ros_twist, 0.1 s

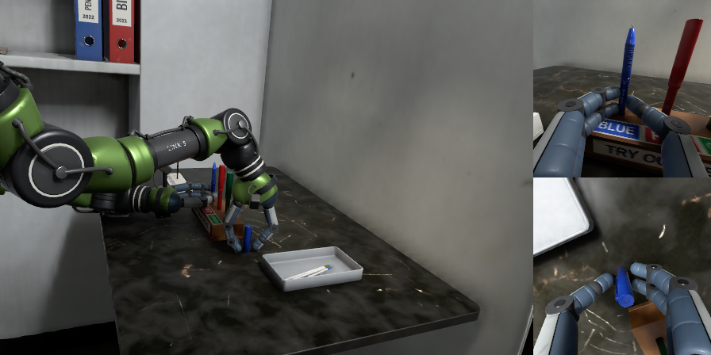R 595 53 778, -7 -3 -100, -98 21 6, 21, tips 0 -19 145, 12 19 147, -12 18 146. L 556 251 814, 97 26 0, 26 -97 -1, 4, tips 0 11 145, 12 -9 146, -12 -10 146. Base. Camera 347 -709 1161, 33 90 -29, 95 -31 9

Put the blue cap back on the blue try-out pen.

right_twist: {linear: {x: 0.000, y: 0.000, z: 0.000}, angular: {x: 0.00, y: 0.00, z: 0.00}}
right_gripper: {position: 0.022}
right_thumb: {thumb_x: 0.000, thumb_y: 0.000, thumb_z: 0.000}
right_index: {index_x: 0.000, index_y: 0.000, index_z: 0.000}
right_middle: {middle_x: 0.000, middle_y: 0.000, middle_z: 0.000}
left_twist: {linear: {x: 0.000, y: 0.000, z: 0.000}, angular: {x: 0.00, y: 0.00, z: 0.00}}
left_gripper: {position: 0.000}
left_thumb: {thumb_x: 0.000, thumb_y: 0.000, thumb_z: 0.000}
left_index: {index_x: 0.000, index_y: 0.000, index_z: 0.000}
left_middle: {middle_x: 0.000, middle_y: 0.000, middle_z: 0.000}
cmd_vel: {linear: {x: 0.000, y: 0.000}, angular: {z: 0.00}}
